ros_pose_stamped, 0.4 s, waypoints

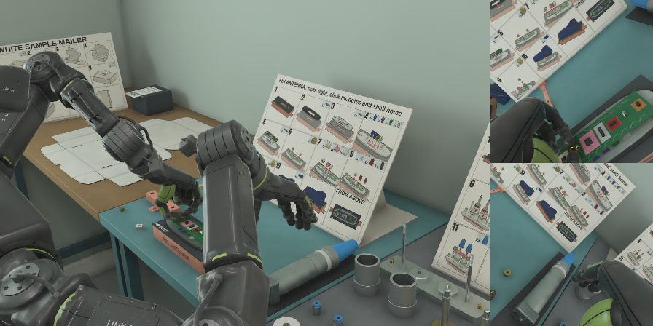R 409 -274 153, 0 1 -100, 98 18 1, 96, tips 15 -12 123, 21 106 124, 4 106 125, -13 107 122, -28 104 102. L 411 41 54, -4 1 -100, -100 5 4, 2, tips 18 -34 107, 18 -58 108, 7 -44 63, -10 -41 57, -22 -41 52. Base. Camera -93 -928 641, 53 75 -40, 80 -59 -6
right_pose: {position: {x: 0.4095, y: -0.2741, z: 0.1528}, orientation: {x: -0.641, y: -0.767, z: -0.005, w: 0.001}}
right_gripper: {position: 0.0960}
right_thumb: {thumb_x: 0.0150, thumb_y: -0.0121, thumb_z: 0.1231}
right_index: {index_x: 0.0211, index_y: 0.1057, index_z: 0.1242}
right_middle: {middle_x: 0.0039, middle_y: 0.1063, middle_z: 0.1253}
right_ring: {ring_x: -0.0125, ring_y: 0.1067, ring_z: 0.1216}
right_little: {little_x: -0.0282, little_y: 0.1044, little_z: 0.1022}
left_pose: {position: {x: 0.4111, y: 0.0408, z: 0.0543}, orientation: {x: 0.690, y: -0.723, z: -0.015, w: 0.011}}
left_gripper: {position: 0.0022}
left_thumb: {thumb_x: 0.0178, thumb_y: -0.0335, thumb_z: 0.1066}
left_index: {index_x: 0.0183, index_y: -0.0578, index_z: 0.1083}
left_middle: {middle_x: 0.0067, middle_y: -0.0437, middle_z: 0.0634}
left_ring: {ring_x: -0.0101, ring_y: -0.0410, ring_z: 0.0569}
left_little: {little_x: -0.0216, little_y: -0.0411, little_z: 0.0516}
base: {forward: 0.0000, left: 0.0000, turn_left: 0.000}

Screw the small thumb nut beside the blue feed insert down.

right_pose: {position: {x: 0.4097, y: -0.2738, z: 0.1525}, orientation: {x: -0.641, y: -0.767, z: -0.004, w: 0.001}}
right_thumb: {thumb_x: 0.0149, thumb_y: -0.0120, thumb_z: 0.1231}
left_pose: {position: {x: 0.4119, y: 0.0383, z: 0.0545}, orientation: {x: 0.377, y: -0.926, z: -0.010, w: 0.012}}
left_gripper: {position: 0.0000}
left_thumb: {thumb_x: 0.0179, thumb_y: -0.0415, thumb_z: 0.1030}
left_index: {index_x: 0.0196, index_y: -0.0498, index_z: 0.1038}
left_middle: {middle_x: 0.0067, middle_y: -0.0446, middle_z: 0.0629}
left_ring: {ring_x: -0.0100, ring_y: -0.0426, ring_z: 0.0562}
left_little: {little_x: -0.0214, little_y: -0.0419, little_z: 0.0509}
base: {forward: 0.0001, left: 0.0000, turn_left: 0.000}
